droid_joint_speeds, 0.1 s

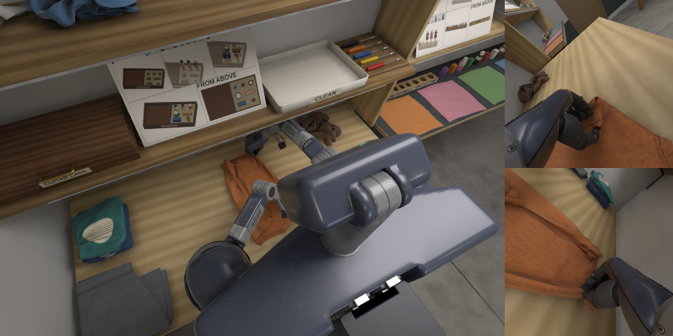R joints 8 57 -28 22 62 -68 -96, 639 -124 36, 12 -1 -99, 12 99 0, 0, tips 13 40 125, 21 51 126, 3 50 126, -13 47 121, -27 49 109. L joints -6 21 -48 78 37 -63 -38, 349 -142 20, 0 0 -100, -6 100 0, 29, tips 15 -25 124, 21 -68 126, 4 -69 125, -12 -69 122, -28 -70 109. Torso joints 677. Base. Camera -43 194 1063, 50 -22 -84, -43 -90 -1

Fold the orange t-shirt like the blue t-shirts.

[0.00, 0.00, 0.00, 0.00, 0.00, 0.00, 0.00, 1.00, 0.000, 0.000, 0.000, 0.000, 0.000, 0.000, 0.000, 0.000, 0.000, 0.000, 0.000, 0.000, 0.000, 0.000, 0.000, -0.03, 0.02, 0.00, -0.04, 0.01, 0.03, 0.02, 0.79, 0.000, -0.013, 0.000, 0.000, 0.022, 0.000, 0.000, 0.021, 0.000, 0.000, 0.019, 0.000, 0.005, 0.020, 0.000, 0.000, 0.000, 0.000, 0.00]
